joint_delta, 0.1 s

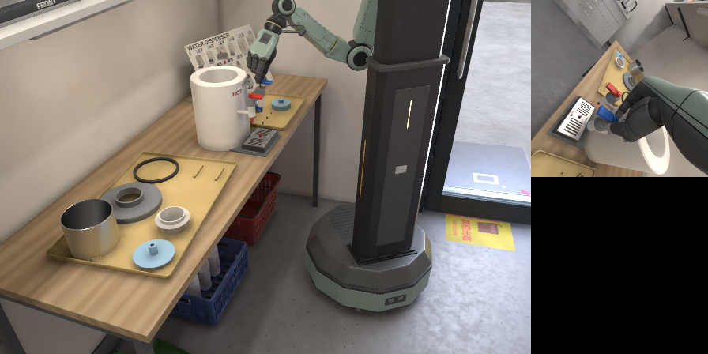R joints -80 7 124 24 -98 -52, 77 476 1055, 17 19 -97, -75 67 1, 3, tips 21 41 148, 21 72 150, 8 55 75, -13 52 68. Torso joints 771. Base. Camera -1500 841 1683, 81 -19 -55, -25 -97 -4

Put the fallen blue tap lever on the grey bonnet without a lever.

R499498494498505501497t501514496i503486495m500500500r500500500 B500500500
